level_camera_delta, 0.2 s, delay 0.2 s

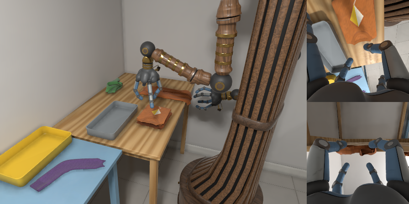R 357 778 1526, -90 31 32, -44 -67 -59, 96, tips 0 -58 179, 57 0 179, 0 58 179, -57 0 179. L -23 587 1170, 0 100 0, 98 0 19, 54, tips 0 37 179, 146 0 157, 0 -37 178, -142 0 161. Base. Camera 1580, 1 47 88, 100 -2 0

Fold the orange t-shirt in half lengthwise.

R491502504500500500510t500496500i505500500m499504500r495500500 L500500500500500500501t500500500i500500500m500500500r496500496 B500500500
